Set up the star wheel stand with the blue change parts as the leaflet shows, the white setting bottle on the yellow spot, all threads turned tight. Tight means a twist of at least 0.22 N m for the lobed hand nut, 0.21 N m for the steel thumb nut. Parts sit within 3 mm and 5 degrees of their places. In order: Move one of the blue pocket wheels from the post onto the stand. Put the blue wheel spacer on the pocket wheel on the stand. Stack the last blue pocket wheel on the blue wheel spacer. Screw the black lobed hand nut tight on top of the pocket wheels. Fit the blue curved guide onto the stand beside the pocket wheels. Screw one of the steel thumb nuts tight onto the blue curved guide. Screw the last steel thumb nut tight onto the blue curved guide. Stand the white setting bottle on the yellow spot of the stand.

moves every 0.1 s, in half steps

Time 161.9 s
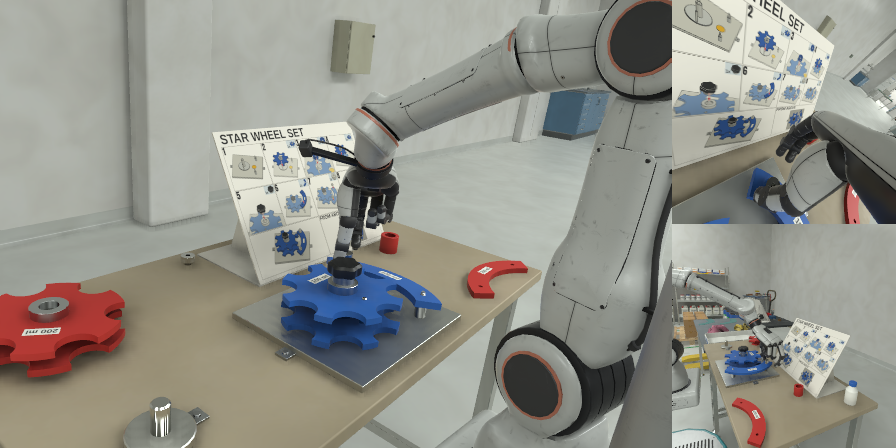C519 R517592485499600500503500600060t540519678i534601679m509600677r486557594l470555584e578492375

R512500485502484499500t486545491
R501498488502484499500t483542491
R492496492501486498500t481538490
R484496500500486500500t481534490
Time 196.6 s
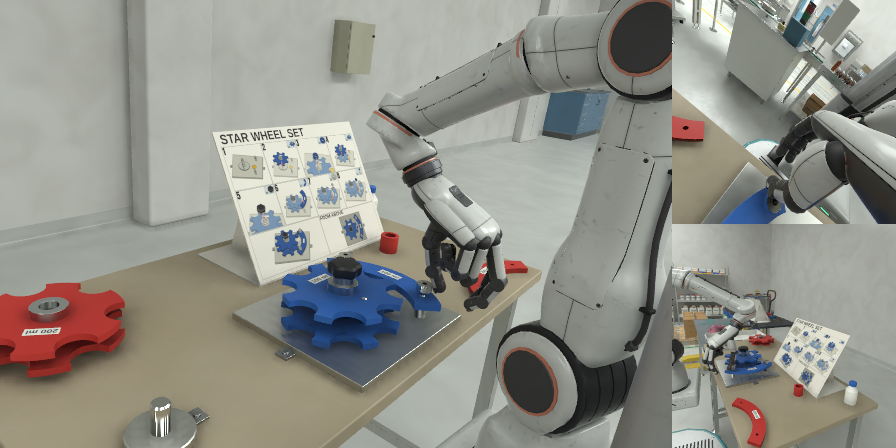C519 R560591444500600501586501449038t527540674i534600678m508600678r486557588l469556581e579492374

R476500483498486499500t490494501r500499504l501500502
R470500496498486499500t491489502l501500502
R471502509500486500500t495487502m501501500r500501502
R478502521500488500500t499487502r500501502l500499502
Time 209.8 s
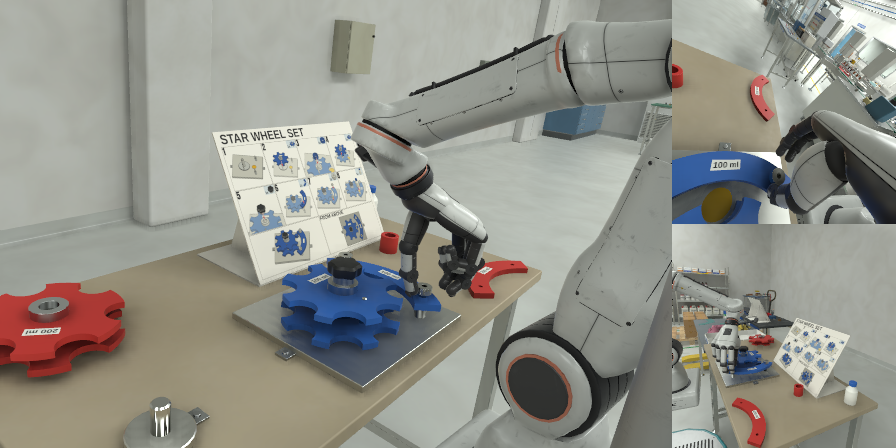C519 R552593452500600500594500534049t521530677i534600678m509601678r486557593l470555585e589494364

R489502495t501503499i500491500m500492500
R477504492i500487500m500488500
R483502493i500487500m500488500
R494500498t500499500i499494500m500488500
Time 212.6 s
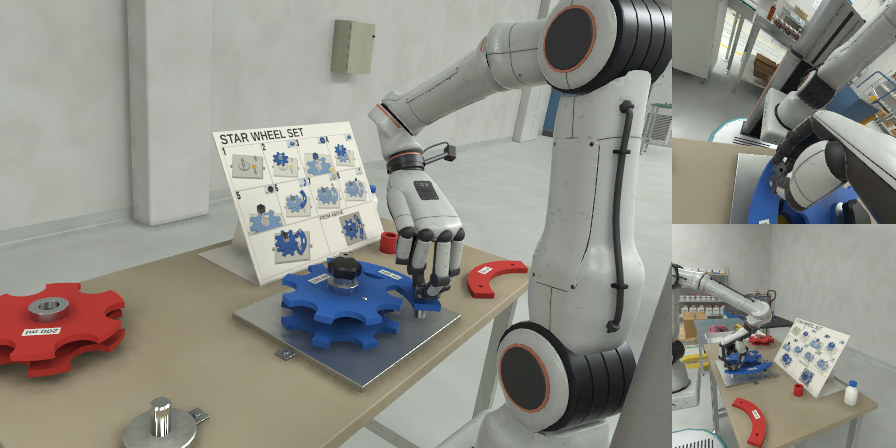C519 R549593450500600500540500408015t524543675i535580678m508578676r485561580l469559573e570493391

R499502498
Rt505518495i496488496m500495498
R499502496t502506499i499496499m500498500
R500500494t500499500i500501500m500501500
R500500494500502500500t501499500
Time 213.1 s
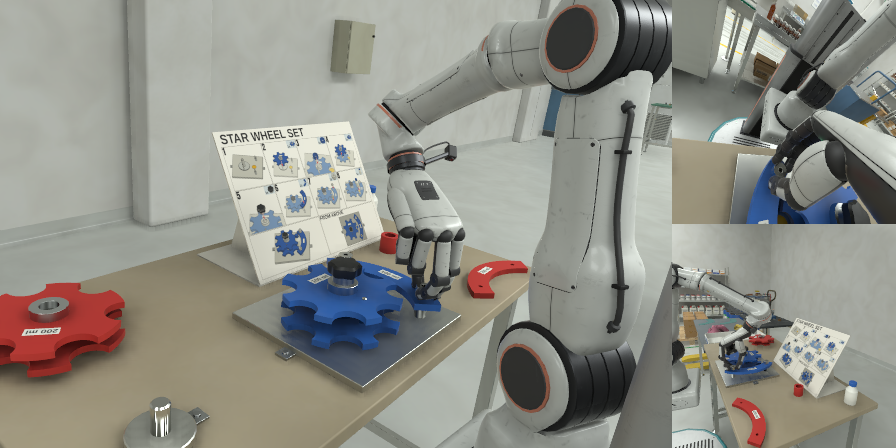C519 R548593449500600500539500408019t524540676i535581678m508579676r485561580l469559573e571493390

R501502496500498500500t501499500i500502500m500502500
R502502499500480500500t500499499i500502500m500503500
R502500499500458500500t500496500i500508500m500508501r500499502l500499502
R502500501500432500500t498495500i499513500m501511501r500500505l500500504
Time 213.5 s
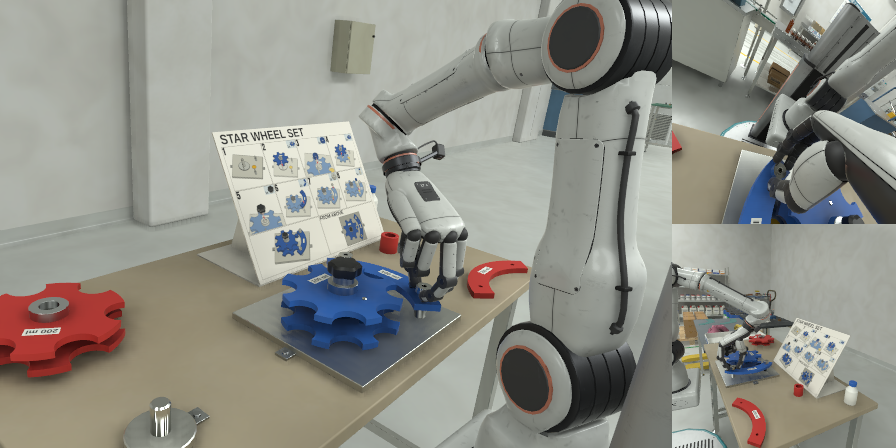C519 R549593449500600500559500419028t524537676i535586678m508585676r486560581l468559574e571493389

R503500503500412500500t497496501i500515500m501510502r500499506l501497507
R503500505501406498500t498500501i499512500m501506501r501495506l501499504
R503498505502410499500t499503501i499504500r500496506l502497505
R501498502501416498500t499504500i499499500m500502500r500499507l501499506
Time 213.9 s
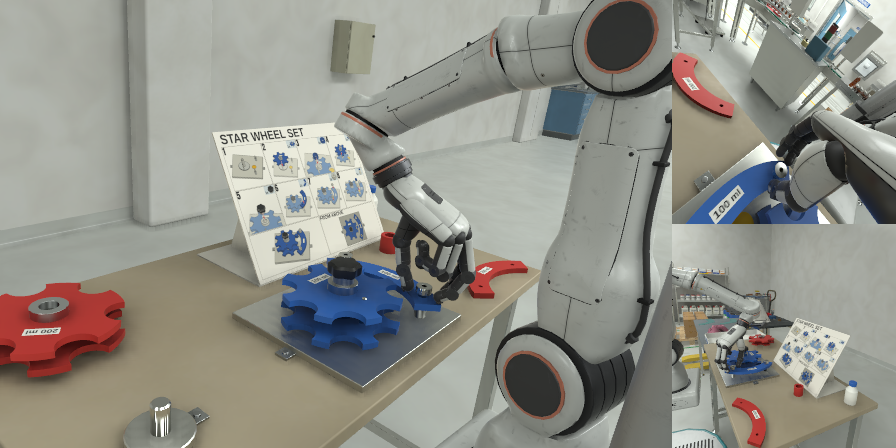C519 R550593450499600500597501475038t522536677i533599678m509593678r486556590l470556581e575492380

R500498500501430498500t499503500i500496500m500501500
R499498502500460500500i500496500
R500498500502488501500t500505499i500500499m500498500l501500500
Rt500501500i500499500m501500500
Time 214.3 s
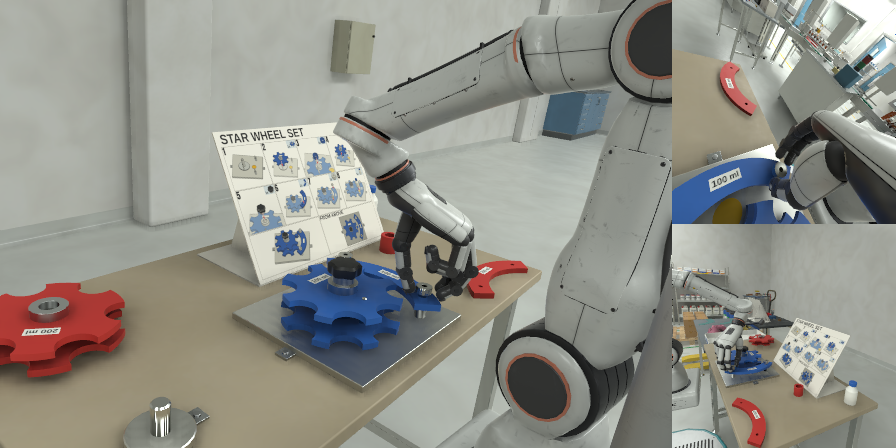C519 R549593450500600500600500500032t522540676i533595677m509593678r486557594l470556584e580492373

Rt500499500
Rt500501500i500500501m500498500
R498502499t500507500i500495500m499491500
R496504501t500511500i500490500m500488500
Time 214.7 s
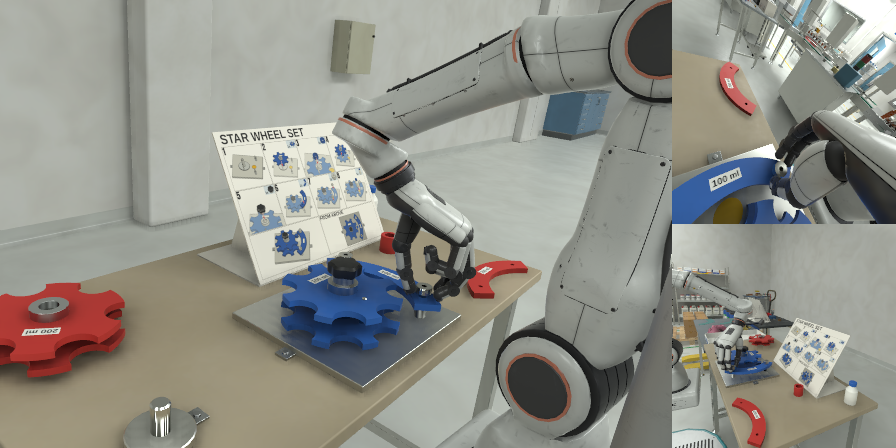C519 R549593450500600500600500500025t522543677i533592678m509588678r486557594l470556584e580492373

Rt500498500i500488500m500490500
Rt500501499i500499500m500501500
Rt501512496i499500498m499496497r500500498l500500499
Rt502524493i499496497m499492496r500500496l500500496
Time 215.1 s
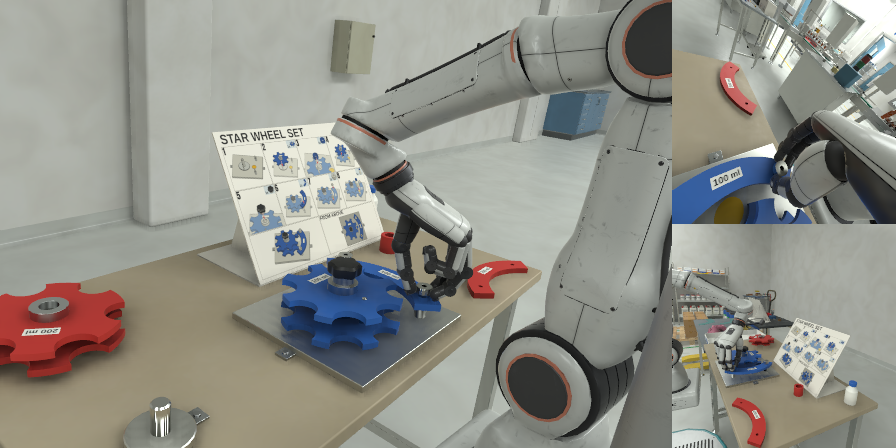C519 R549593450500600500600500500020t522545676i533587677m509585677r486557592l470556584e580492374

Rt503529490i499490496m499487494r500500496
R502500501500502500500t502527491r500500496l501501496
R502500501500514500500r500500496l501501496
R502500501500530500500r500501496
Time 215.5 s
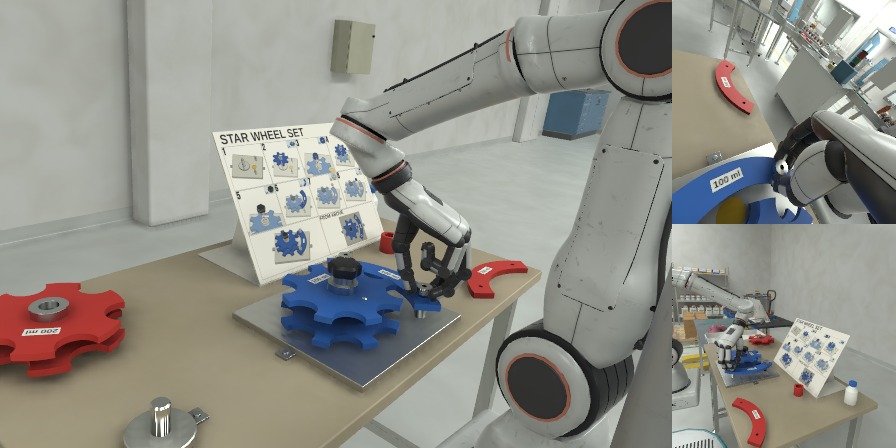C519 R548593450500600500600500492017t520546676i534586677m508584677r486557587l470557578e579492375

R504500501500540500500r500501496l500501497
R504500499500546500500t505526491r500501496l500501497
R504502499500550500500
R505500497498552499500t511527491r499501497l500501497
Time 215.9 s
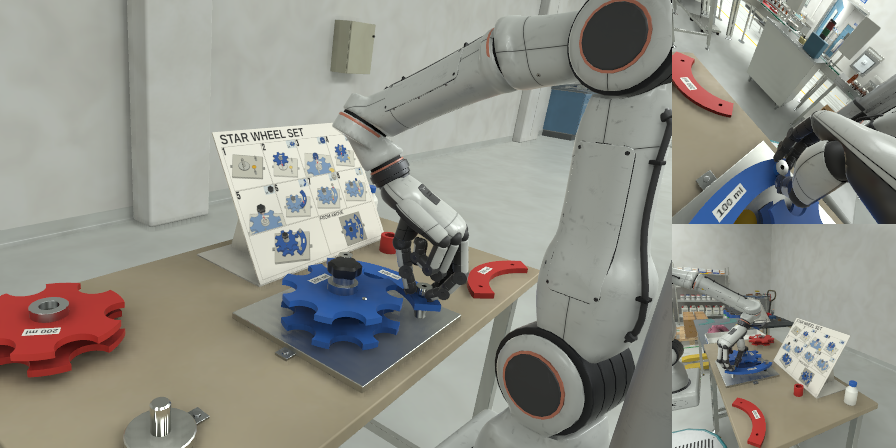C519 R548593450499600500592501460016t512547675i535585676m508583676r486558582l470558575e574492381

R503500497498554499500
R503500497501550498500t517527492i497492498r499502498l500501498
R502500499501532498500t520527491
R505500504500514500500t513525492m500494497r500502499
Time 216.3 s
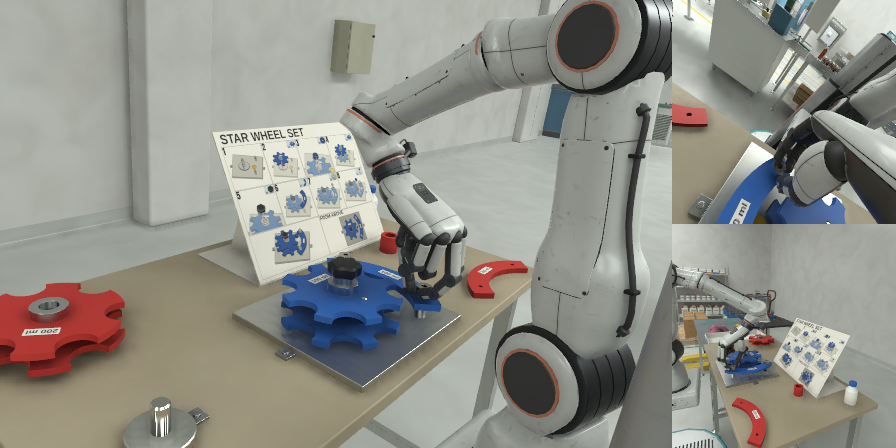C519 R548593449500600500577500437012t511548675i534586677m508577674r485560580l469559572e571492386

Rt513527492i497488497m500494499
hold
R508502502t509518494i498491497m500495498
R508500500t503506499i500497499m500499499
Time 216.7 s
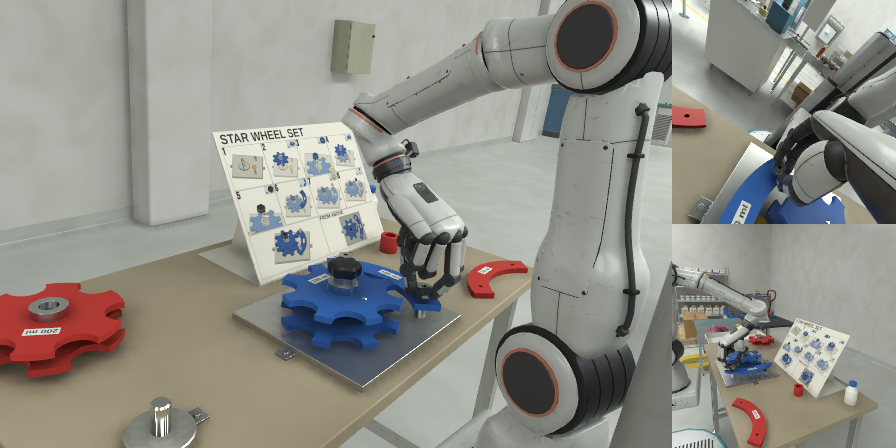C519 R548593449500600500577500436009t511550675i534585677m508576674r486561580l469559572e571492386

R511498499t501500500i500501500m500501499
Rt501500500i500502500m500503500
R508498502500498500500t501500499i500503500m500504500
R505500504501484498500t502500499i500504500m500504500
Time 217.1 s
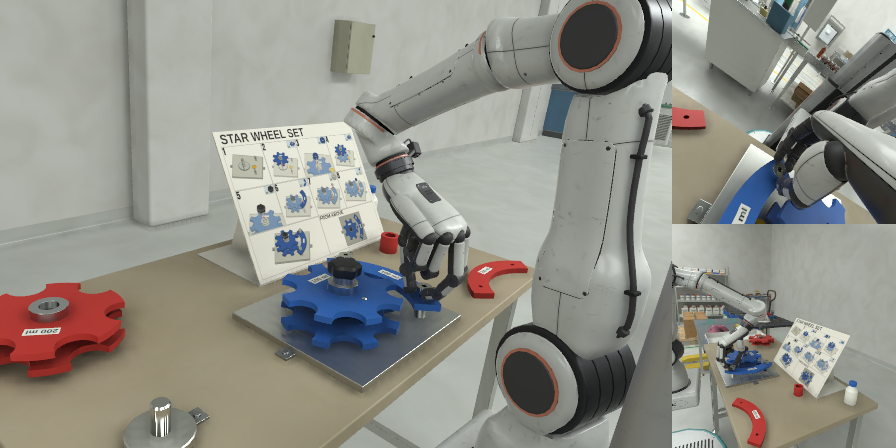C519 R549593449500600500578500437017t509545675i534588677m508579674r486561580l469559572e571492385

R503500503501466498500t504496499i500507500m500509501r500499502l500499502
R503498503502440501500t509494501i500506501m501513503
R503498503502420501500t512494502i500503501m501512503r500498508l501497507
R501496502500416500500t510496502m501506502r500498506l501498505
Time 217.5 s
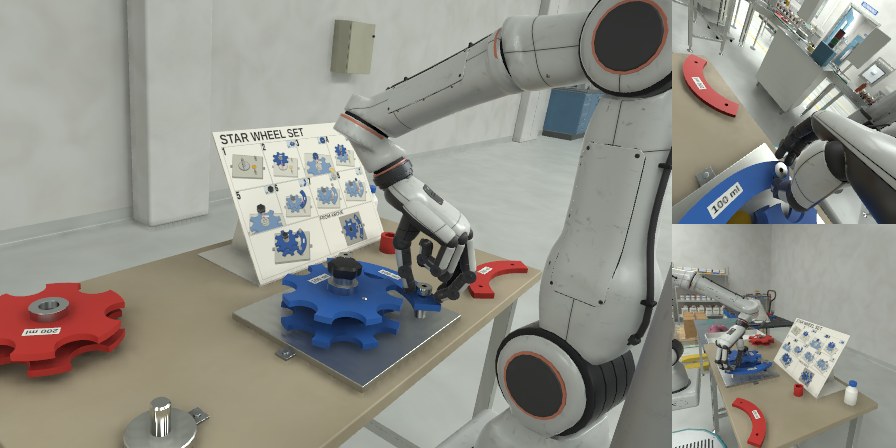C519 R550593450500600500598500481034t520539676i534594678m509593677r486558586l469557577e576492378

R499496502500426500500t504499501l502497505
R499498502500456500500t500501500r500500503l501498504
Rr500500503
R500500500502498499500t499501500r500500503l500500502
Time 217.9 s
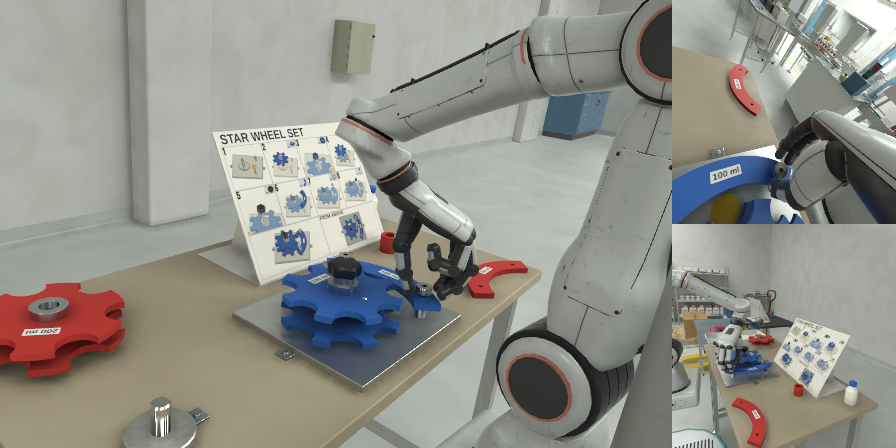C519 R550593450500600500600500509034t522538677i534594678m509594677r486558590l470554582e582492372

Rr500500503l500501502
R500500500500502500500r500500503
Rl501501502
hold
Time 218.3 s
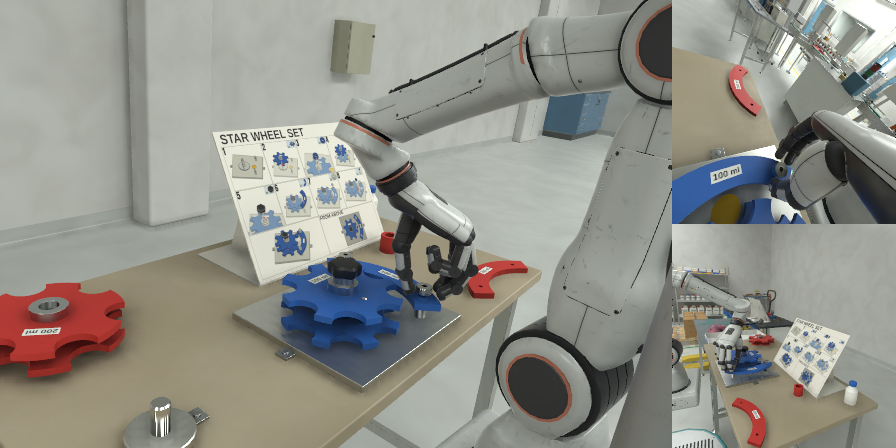C519 R549593450500600500600500508033t522539677i534594678m509594677r486558593l470555585e582492372

Rt500503500i500498500m500498501
R500500500t500509500i500492500m500493501
R498500501t500512500i500488500m500488500
Rt500502499i500500499m500500499
Rt501509496i499501498m500500497r500500497l500500497
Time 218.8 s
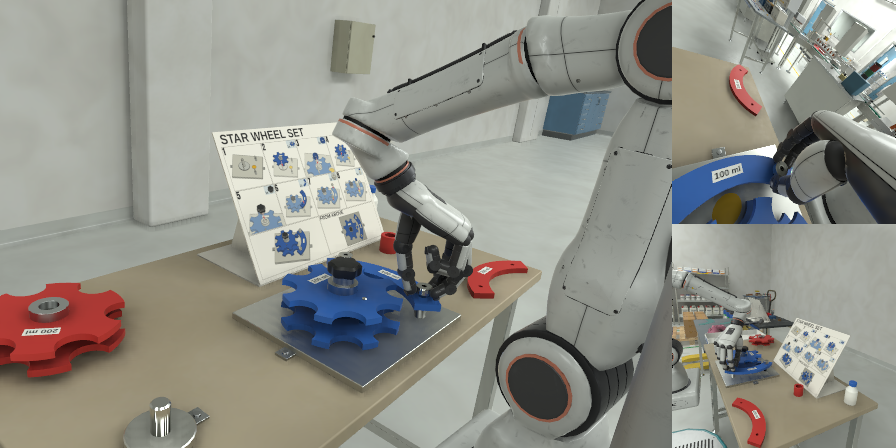C519 R549593451500600500600500508021t521544677i534586678m509586678r486558593l470556585e581492372

Rt502519493i498496497m499496496r500500496l500500496
Rt503526491i498491497m499491496r500500496l501500496
Rr500500496l501501496
R504498501500502500500t503525492i499491498m500492498r500500496
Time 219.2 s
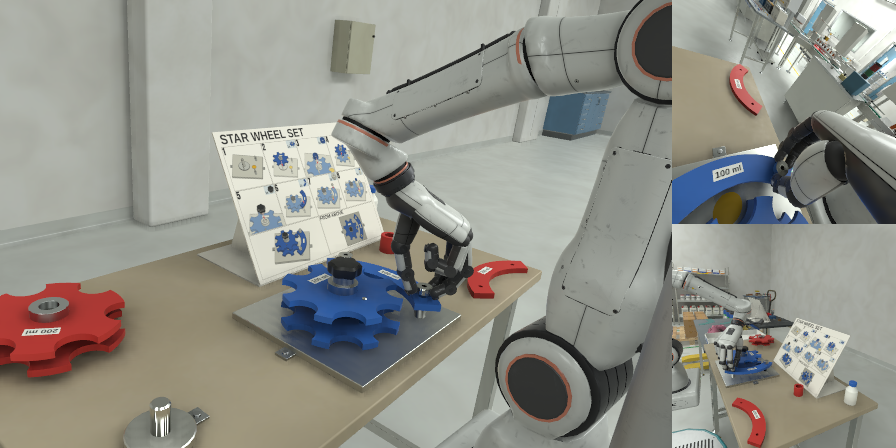C519 R549593451500600500600500508018t522546675i533586676m508586675r486558588l470556580e581492372

R504500501500520500500r500501496l501501497
R504500501500540500500m500492497r500501496l500501497
R506500502500556500500r499501496l500501497
R506502500500564500500m500491496r499501496l500501497
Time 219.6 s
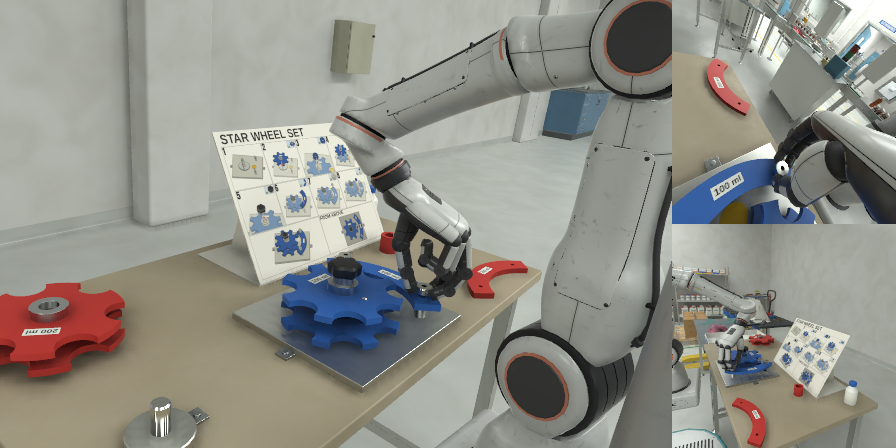C519 R549593451500600500598500482017t518546675i533584676m509586676r486558583l470558575e576492378

R507502498500568500500
R507502498500566500500t508525492r500502498l500501498
R505502497499542502500
R505502495498516501500t513524492m499490496r500502498l500501499
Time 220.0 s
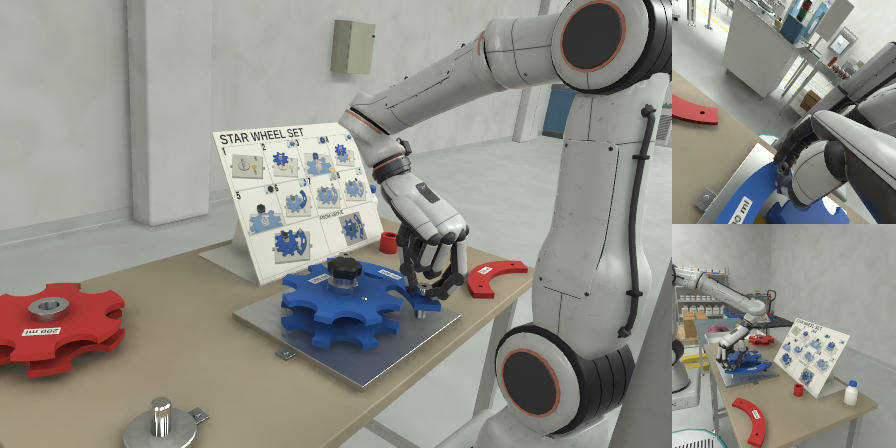C519 R549593451500600501583501444015t514548675i533582676m509586676r486560580l469559573e572492385

hold
Rt515525492
Rt512519495i499496499m500493497
R508500492t504506499i499499500m500497499
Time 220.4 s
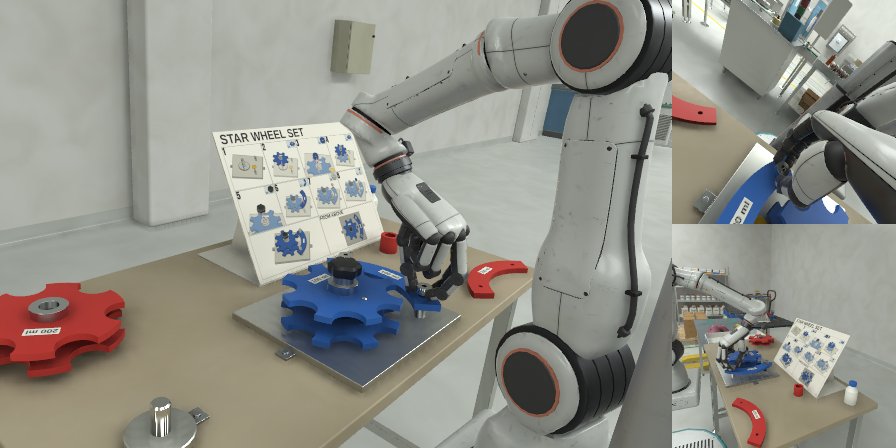C519 R549593451499600500583501443016t514547675i534582676m509586676r486561579l469559572e571492385

R513494489t500499500i500501500m500501500
R513480491m500502500
R507460498t500502499i500502500m500504501
R502440509t501504498i500503500m500503500
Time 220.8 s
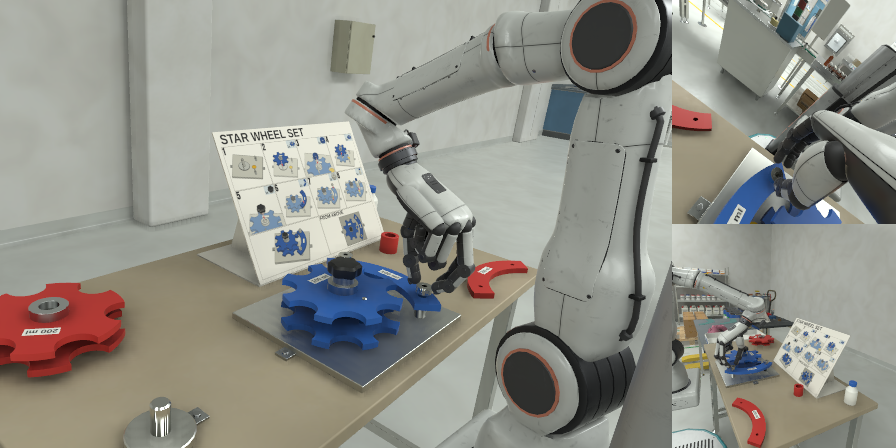C519 R550587450499600500582501443021t514544675i533584676m509588676r486561579l469560572e573492383

R497430524t501497500i500507501m500506501r500499502l500499502
R492432545t504489501i500514501m500512501
R487438561t505489501i500513501r500497508l501497507
R488458557501500498500t505493501m500506501r500498506l501499504
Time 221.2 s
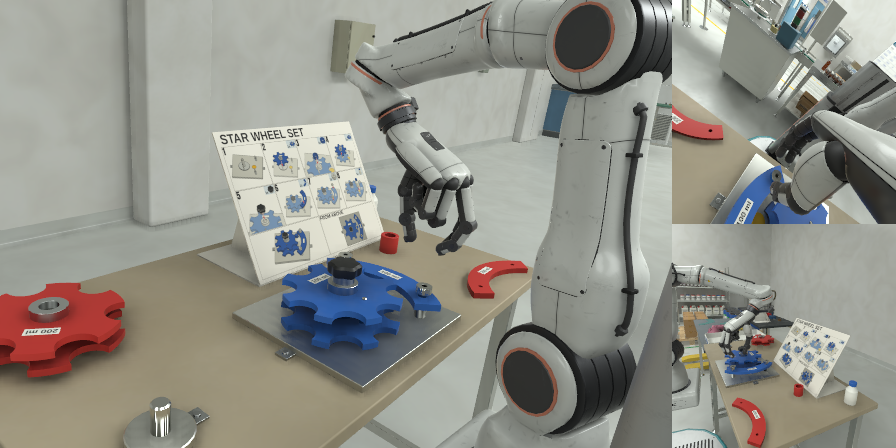C519 R548573460499600500582500442044t518534676i533598677m509600677r486558585l469557577e571493387

R492478543t503497501i500503501m500502501l501498507
R495494526i500502501r500500503l501499506
R498500514t501500500
Rt501500500r500500503
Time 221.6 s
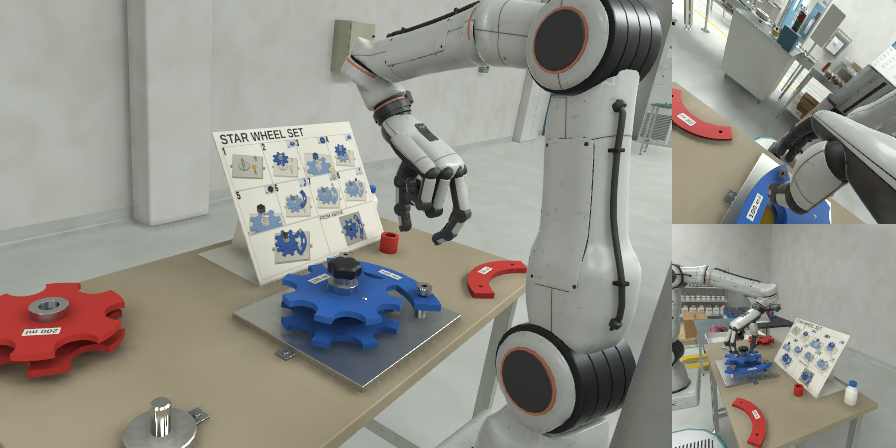C519 R547572465500600500582500443047t520532677i533601678m509601678r486558590l470556584e568493392

Rr500500503l500500501
Rr500500503
Rr500500503
Rr500499502
Rt500495501i499507501m500495497
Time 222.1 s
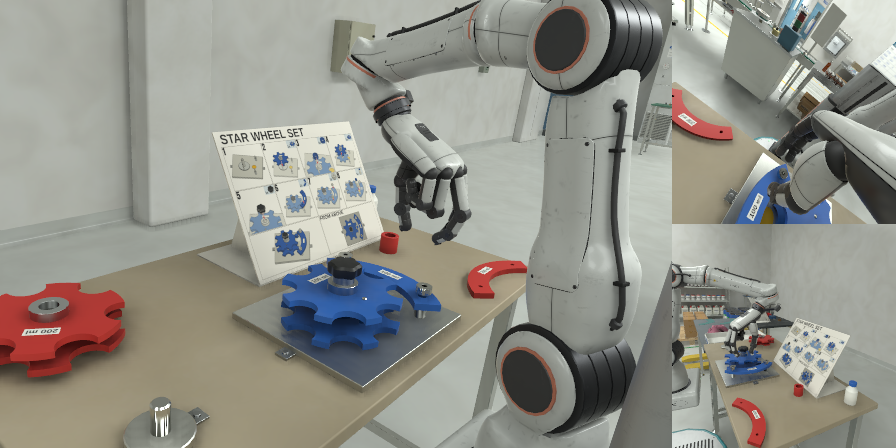C519 R547572465500600500582500443048t521532677i533601678m509601678r486557594l469556584e568493392

Rt500481503i496521503m498476481
Rt501470502i493536501m498466457
Rt501462497i492532498m501471439
Rt500472496i492523495m501486457
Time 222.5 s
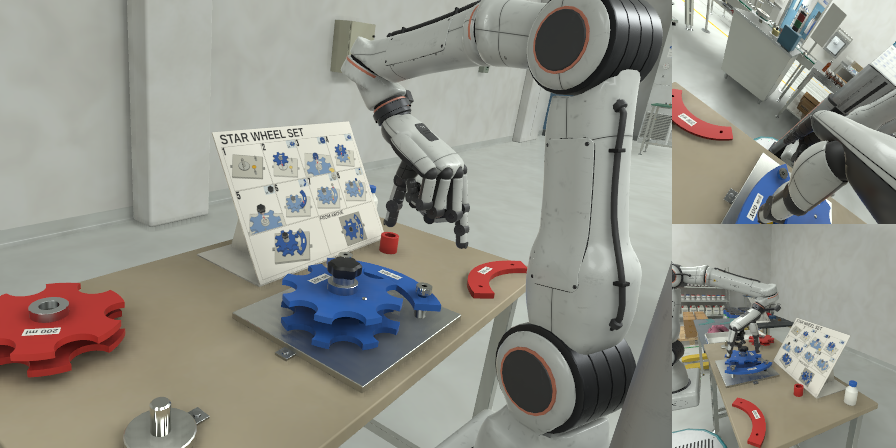C519 R547572465500600500582500443086t522494677i525641679m508562619r486557594l469556584e568493392

Rm501499479
Rm501501492
hold
hold
hold
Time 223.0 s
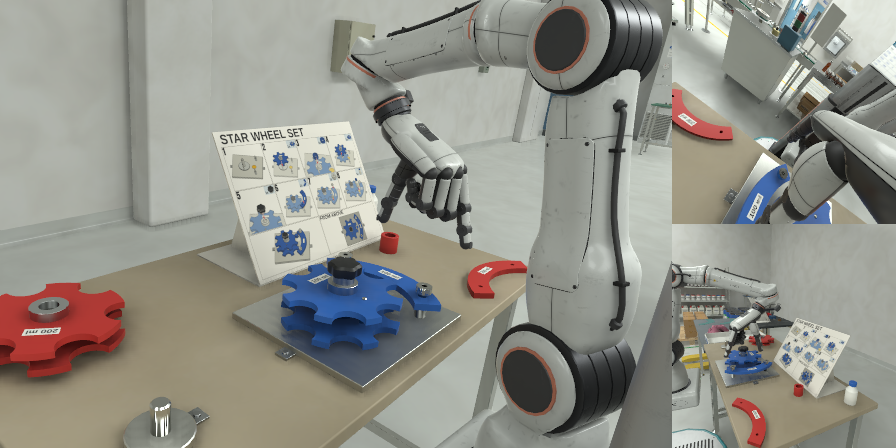C519 R547572465500600500582500443098t521485675i521647677m509562606r486557594l469556584e568493392

hold
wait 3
R498498522502494499500t500509501i500496501
R497496549503488497500t500515501i500490501
R493496577505478495500t500516501i500488501
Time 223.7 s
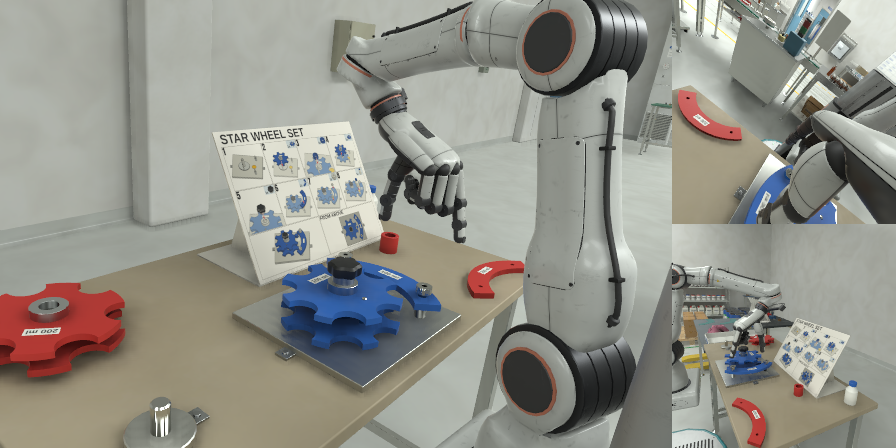C519 R546571473502600502585500448081t521497676i521637679m509562606r486557594l469556584e566494395

R494496598510468494500t500513500i500490499
R495498609514460495500t500514500i500490499
R494500610518454497500t500514500i500489500
R495500609521450498500t500513500i500487500
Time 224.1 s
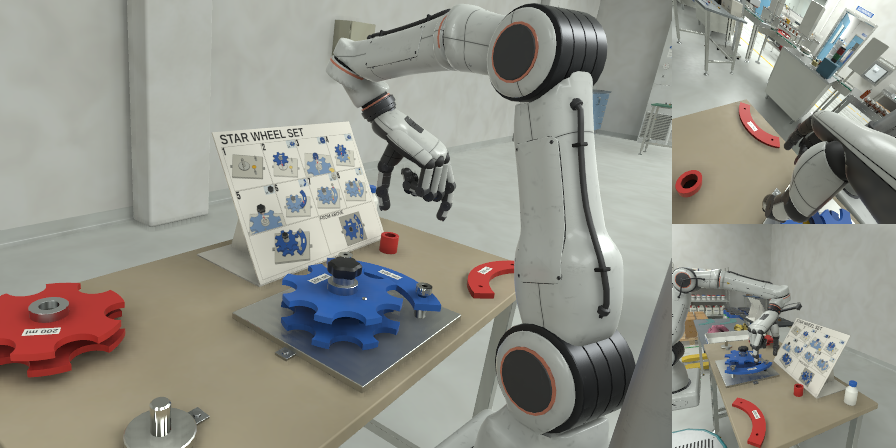C519 R545571497503599511597499476057t521515676i522623678m509562606r486557594l469556584e561497404

R496498611523446498500t500511500i500487500
R499498610525444501500t500509500i500488500
R498500603526444503500t500498500i500499500
R500500598526444505500t500505500i500493500m500500498r500500498l501500499
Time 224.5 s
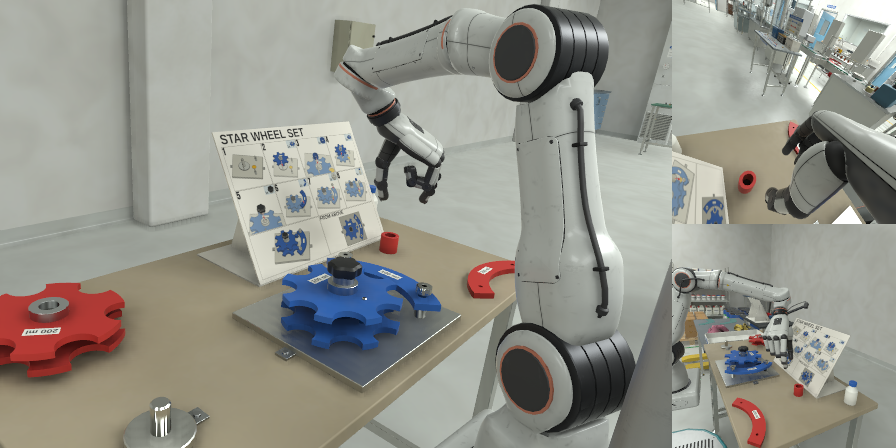C519 R544572521495597525598500517044t521522677i522612678m509562606r486557594l469556584e562497405

R500500599525444507500t500499500i500498500m500500499r499500500l501500500
R501502602523444508500t500504500i500495500
R501502602522446510500t500505500i500495500
R501504608522444512500t501516498i501485498m500500497r500501497l500500497
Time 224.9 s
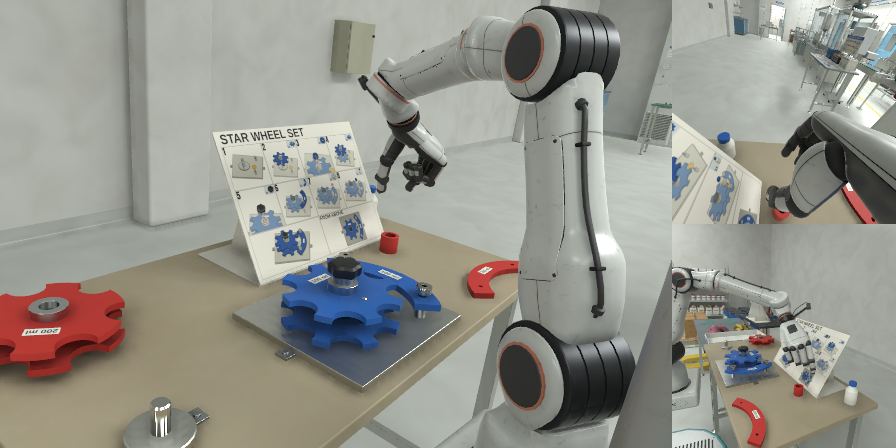C519 R542574545478592531583501556034t521528676i522604678m509562605r485557594l470556584e566497406

R501506610521446514500t500501500i500499500m500500501r501500500l500500501
R501504600519456514500t500497500r500500501l500500501
R500502591515462512500
R498502589513466512500
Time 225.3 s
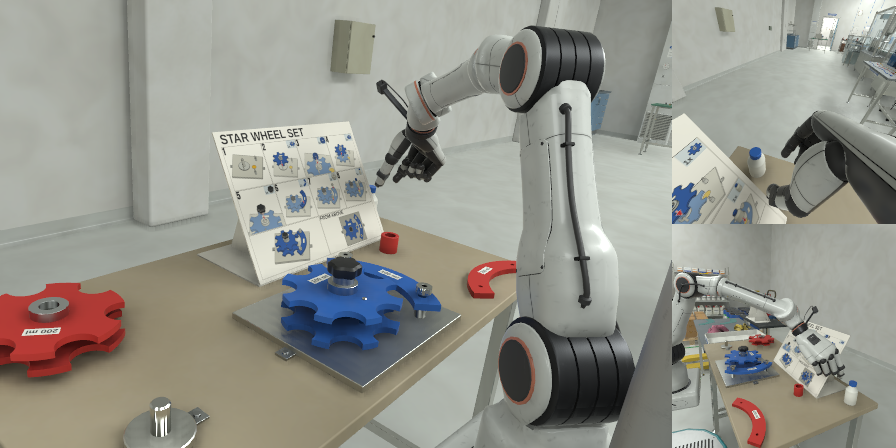C519 R540576566459587528559502581034t521528676i522605678m509562606r486557594l469556584e568502417

R493506592513470512500
R489508584511474511500
R484508560508482508500
R483504531507490506500
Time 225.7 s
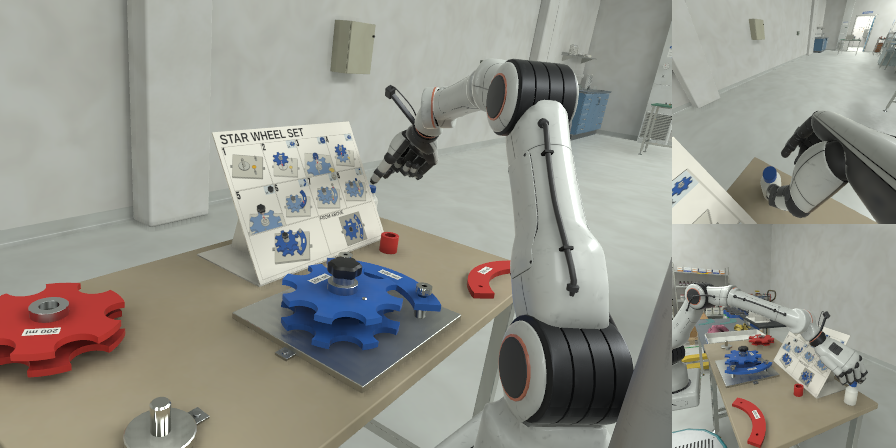C519 R536578582449583523544502590034t521528676i522605678m509562606r486557594l469556584e570511433

R485500510
R490498499
R495500495503500503500
R499498496
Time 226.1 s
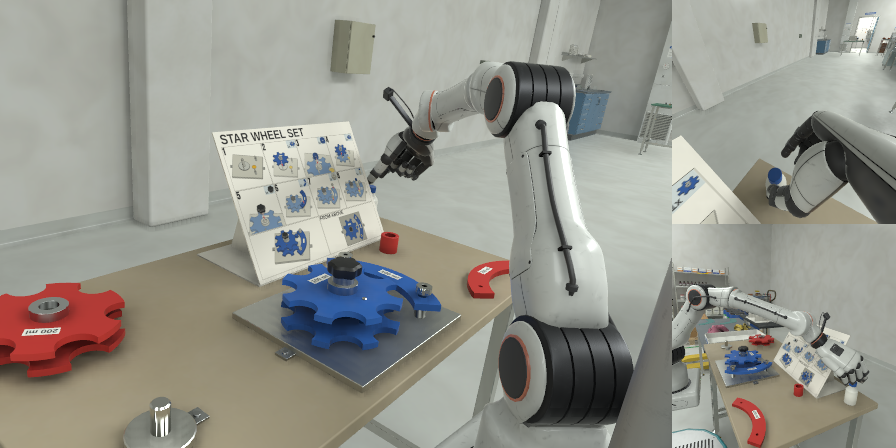C519 R535579582448582524543500590034t521528676i522605678m509562606r486557594l469556584e570512434

hold
R499496498500500500500
hold
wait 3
R501496496
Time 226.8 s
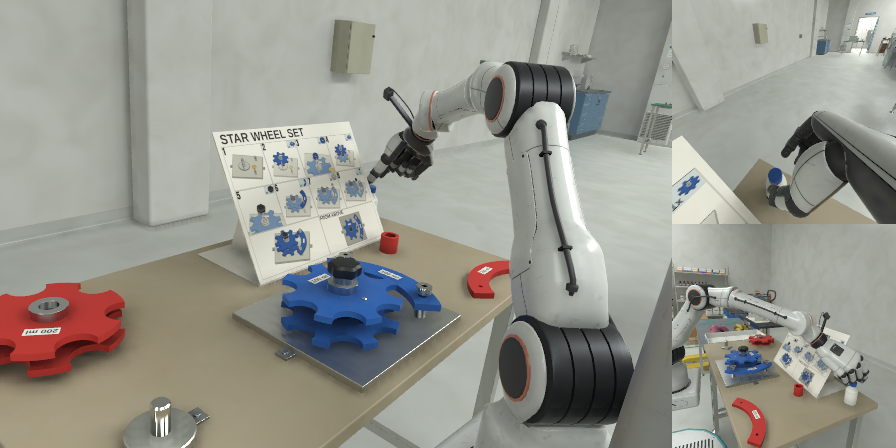C519 R534578582448582524543500590034t521528676i522605678m509562606r486557594l469556584e570512434

R502494494
hold
hold
R499498498
R499498498t500501500i500499500
